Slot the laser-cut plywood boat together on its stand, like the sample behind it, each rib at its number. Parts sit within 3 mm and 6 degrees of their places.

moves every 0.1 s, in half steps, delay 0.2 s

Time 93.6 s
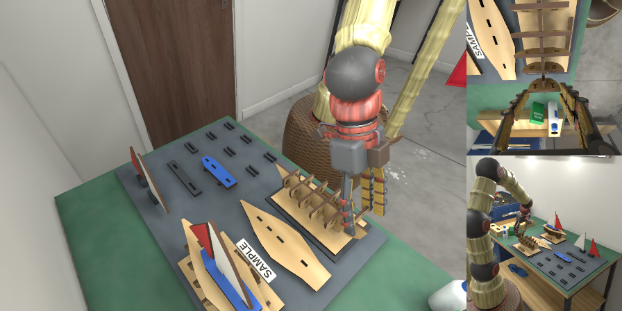C544 R561607317522592468579502561070e581489422

hold
R500498504
hold
hold
R499506503502500499500
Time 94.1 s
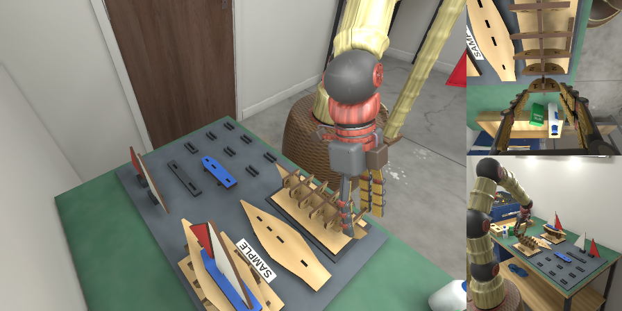C544 R561608317522592468579503561070e581489421

R498514501
R498522501501500497500
R499520503
R501514502
R502508504
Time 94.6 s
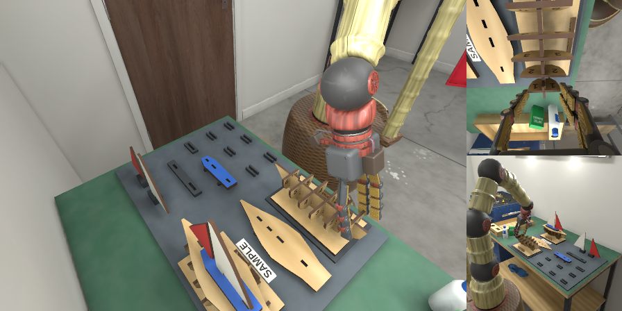C544 R561612317523592468579501561070e580490419

R501500502
R499498503
hold
hold
R501496502
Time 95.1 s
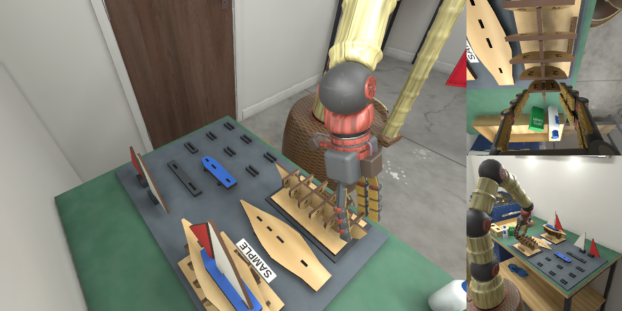C544 R561613317523592468579501561070e579491418

hold
hold
hold
R501496502500500500514
hold
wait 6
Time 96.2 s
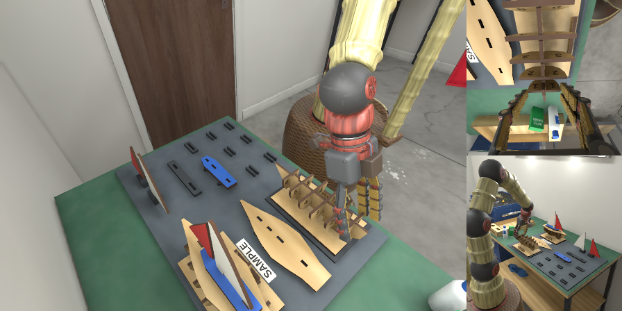C544 R561613317523592469580501561082e580491418

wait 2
R499478503500500500512
R499456503
R494424501
R486406502503500501500
R460400498506500504500
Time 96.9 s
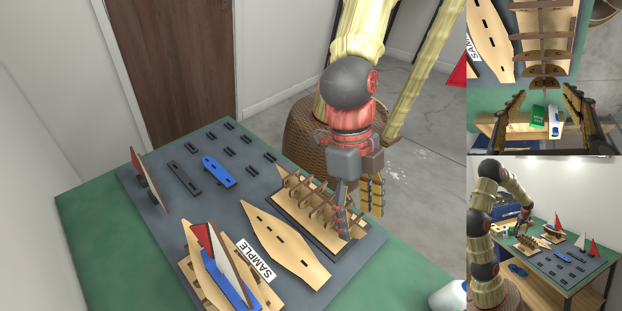C544 R560607317523592469579501561084e581489422

R438410495510500507500
R440440494513500509500
R462468497516500511500
R525488506516500512500
R571494512515500513500
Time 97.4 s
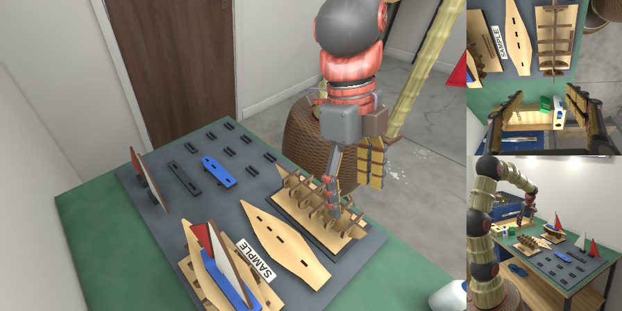C544 R549587316518595475579500561096e580487421

R533502509509500516500
R453508499503500516500
R397526491506502513500
R388542489510502513500
R402564491514500511500
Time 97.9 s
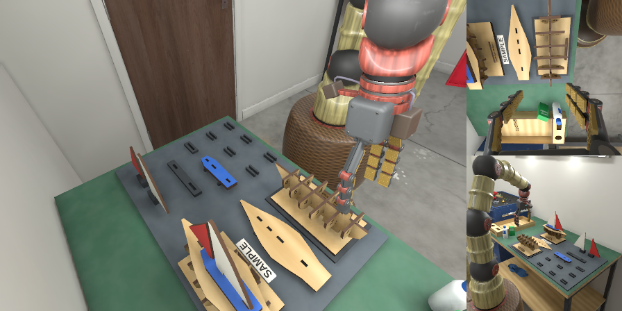C544 R549588317506599484579505561096e580488418

R421580494517500508500
R440594498515502504500
R458600499512502501500
R475594503507500501500
R488580503
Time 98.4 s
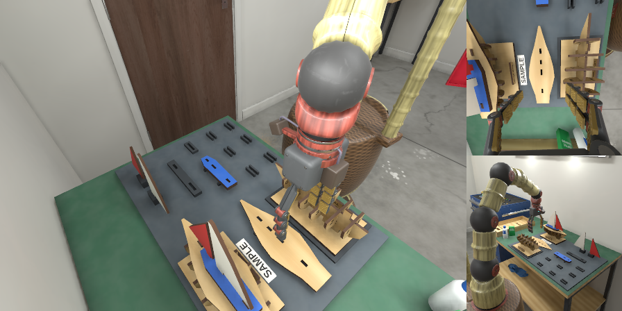C544 R527607314500600497580502560096e569497401

R496554502501500502500
R500534504
R501514502
hold
R501496502
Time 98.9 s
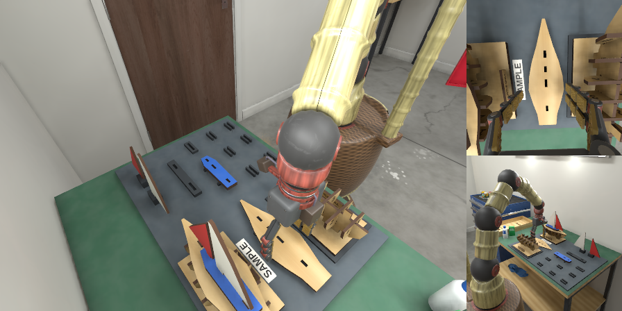C544 R525624314500600501580500560096e566502395

hold
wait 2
R505508506
R509518509
R506522508
R502516504
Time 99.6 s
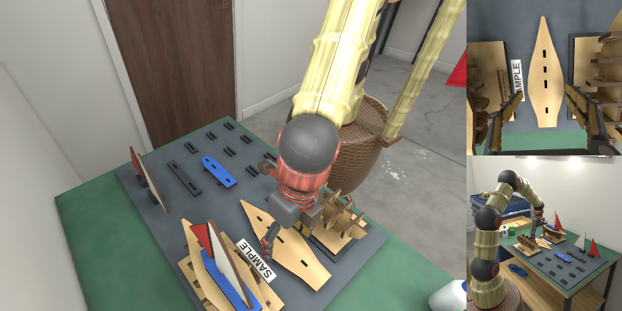C544 R525626315500600500580500560096e566503395

R501510502
hold
hold
R500494504500500500481
hold
R501496502
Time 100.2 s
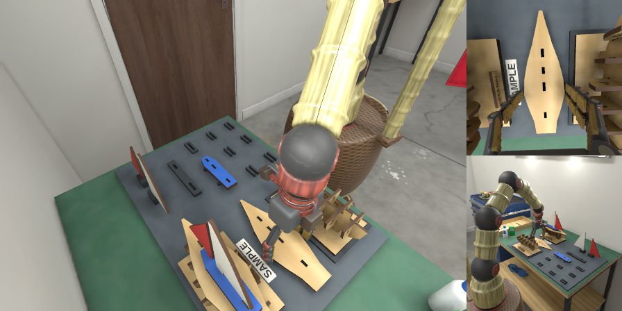C544 R526629315500600500580500560096e565504394

hold
hold
hold
hold
hold
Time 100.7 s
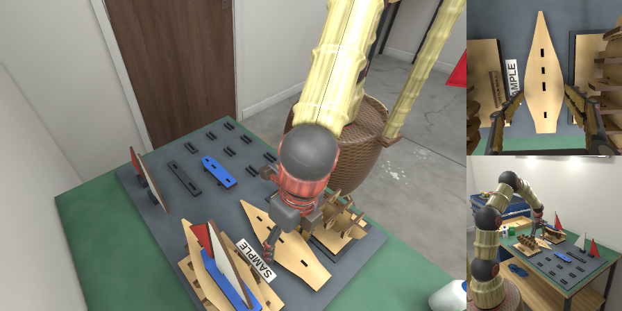C544 R526629315500600501580500560089e565504394

hold
hold
hold
hold
R499478503
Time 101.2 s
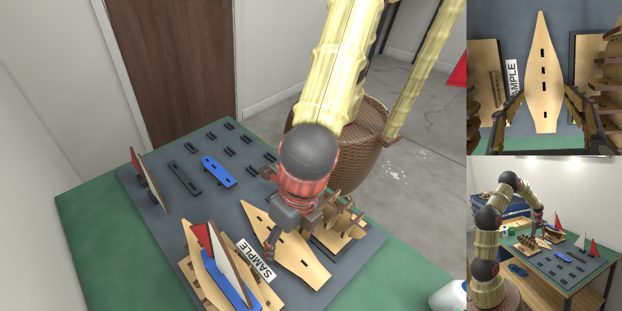C544 R526629315500600501580500560088e565504394

R499456503
R502424504
R504402505
R510384507
R514380511
R521380517
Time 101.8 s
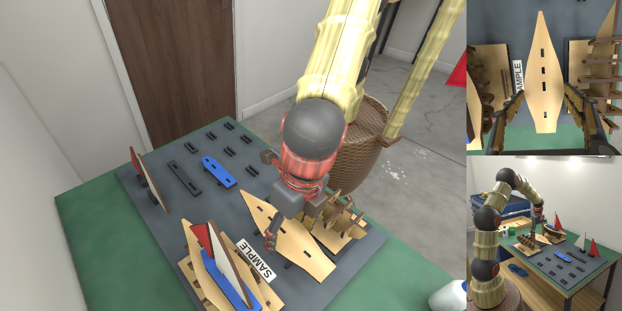C544 R526613315499600500580500560088e569497401

R529388524
R537410529
R537438529
R507468506
R477490484
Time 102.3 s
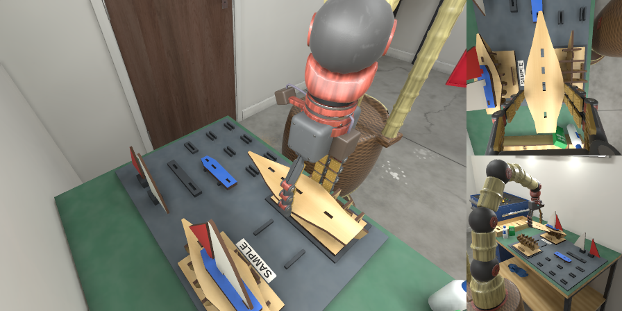C544 R533586320499600500580501560088e577489413

R504508505
R556516543
R588526568
R582544566
R552564542502498499500
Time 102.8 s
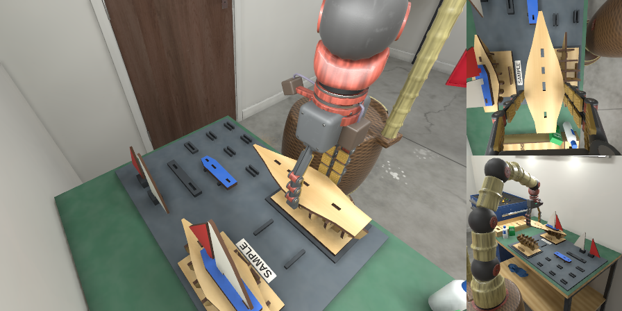C544 R539587324500600500580500560088e581487419

R524568520
R510554508
R505534506
R503512507
hold
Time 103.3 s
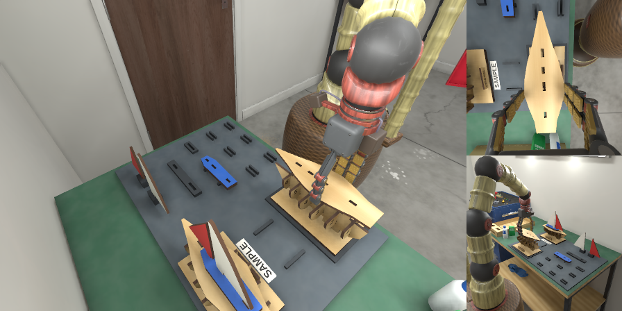C544 R549602332499600501579500561088e582488420

hold
hold
R500504500
R500510500
R500512500
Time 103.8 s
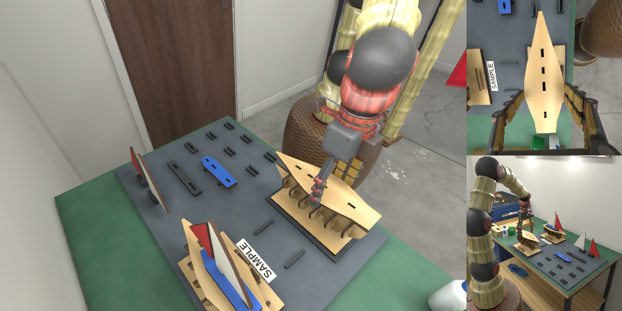C544 R549604332499600501579500561088e582488419

R501508502
R502506504
R500504504
R500506504
R501506502
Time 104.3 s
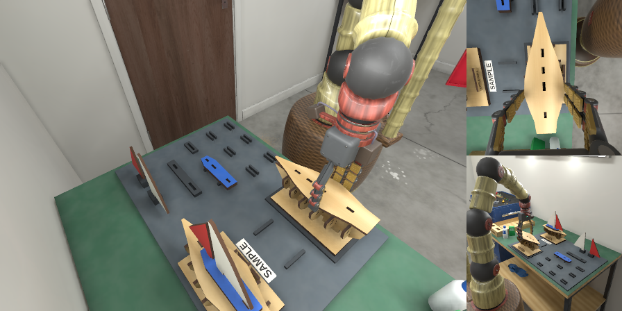C544 R549607332499600501579500561088e582489418

R501504502
hold
hold
R501496502
hold
hold
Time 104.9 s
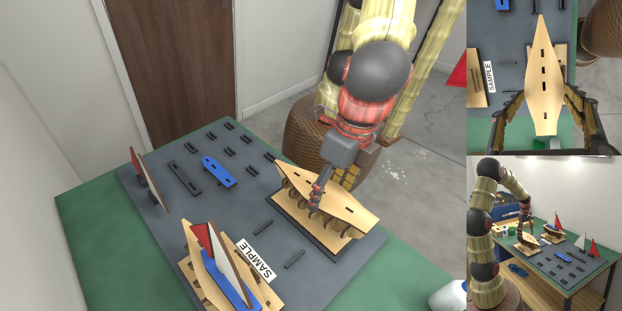C544 R549607332499600501579500561088e581489418

hold
R501496502500500500513
hold
hold
hold
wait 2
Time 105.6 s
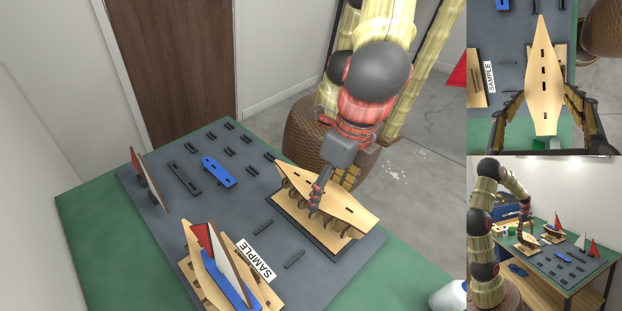C544 R549607332499600501579500561092e581489417

hold
hold
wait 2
R502488504
R503480503498500501479
R508476494
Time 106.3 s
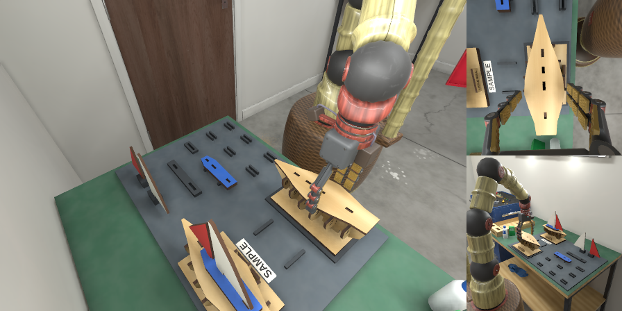C544 R549607332499600501579500561101e582489418

R515480485499500498460
R522484475499500498460
R523488472500500500460
R517492484500500500464
hold
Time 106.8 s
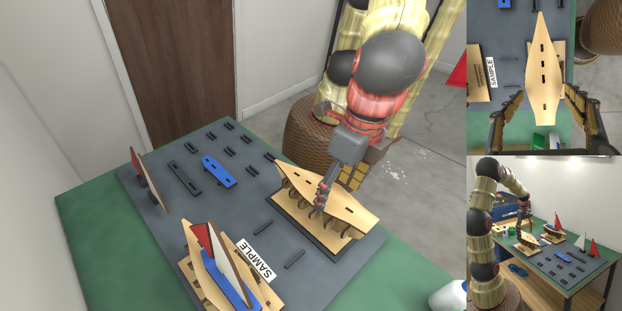C544 R553603327499600501579500561080e583489417

hold
R500496504499500498482
hold
hold
hold
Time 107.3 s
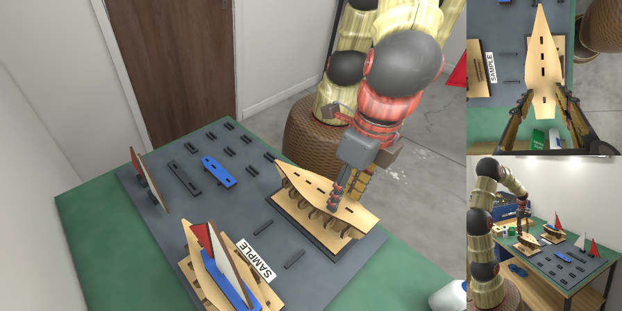C544 R554603326500600501579499561044e582489416

hold
R501502502
R501506502
R501510502
R501510502
R502514504
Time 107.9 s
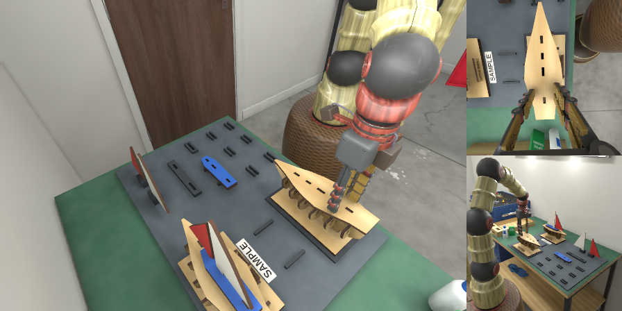C544 R554604326500600501579499561044e582489415

R501516502
R501518502
R501516502
R502510504
hold
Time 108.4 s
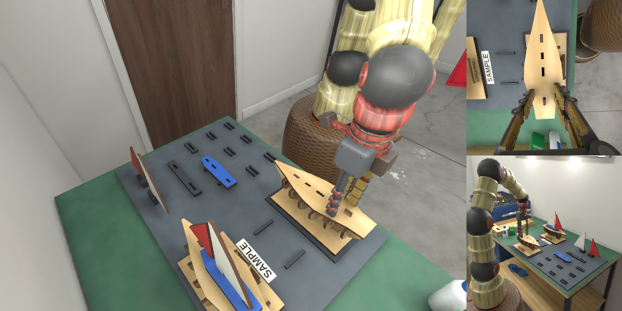C544 R554608326501600501579499561044e582490414

R499502503
R499498503
R499496503
R502496504499500503500
hold
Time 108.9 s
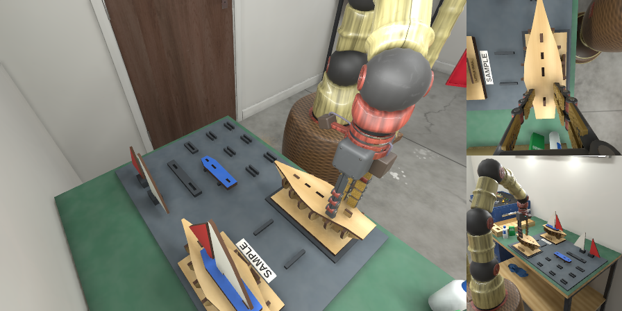C544 R554608326501600501579499561044e582490414

hold
hold
hold
R497478503498500501507
R491458509495500502500
R462448523480500509500
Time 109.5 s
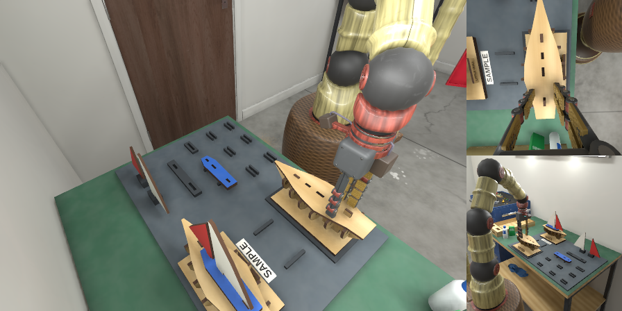C544 R554608326500600500579500561044e582490415

R432456544465500516500
R408470559460502522500
R397486564461502526500
R394496563472502526500
R393500565486504522500
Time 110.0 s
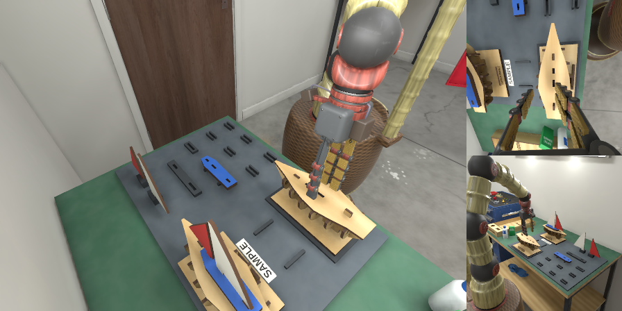C544 R536598337485595473578528556051e588485438

R392500566501504513500
R391504571514504502500
R393512570526504490500
R398526570534504483500
R406548564535504476500
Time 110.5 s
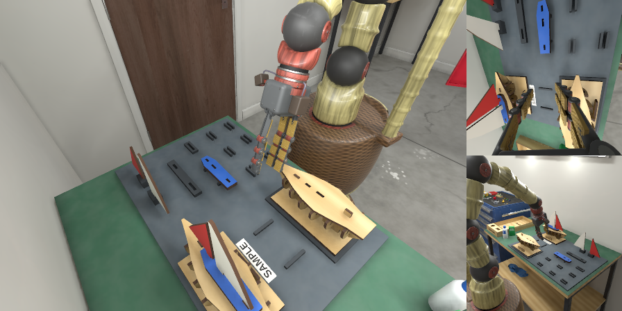C544 R511599352478594473576534555051e584485439

R421566558533502472500
R446576540525502478500
R468572525516502486500
R489556516
R497536508502500499500
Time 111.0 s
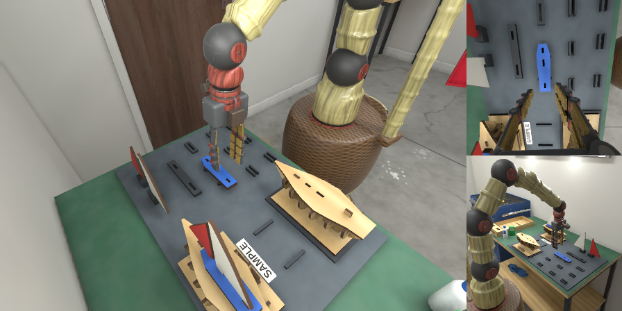C544 R491614365498600498581503558051e561493423

R502518504
hold
hold
hold
R500512504
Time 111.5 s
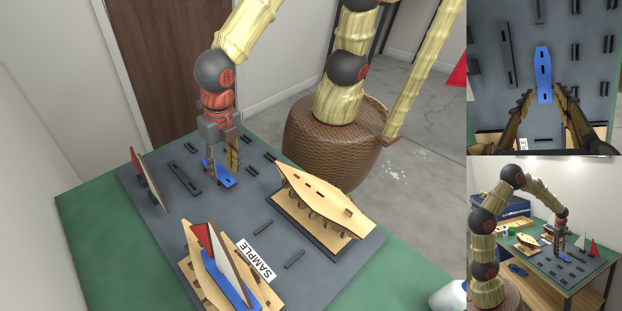C544 R490621366500600500581500558051e558494421

R500524504
R502528504502500499500
R501520502
R501512502
hold
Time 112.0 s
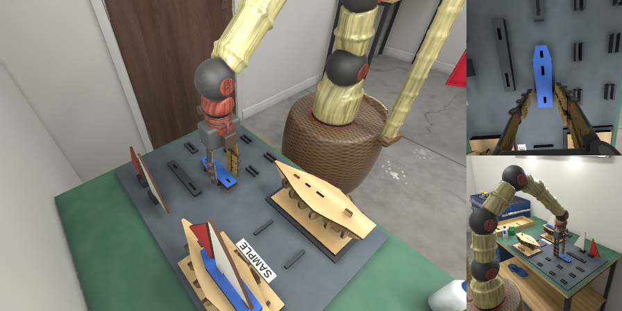C544 R490627366500600501581500558051e556496419

hold
R502496504500500500474
hold
hold
hold
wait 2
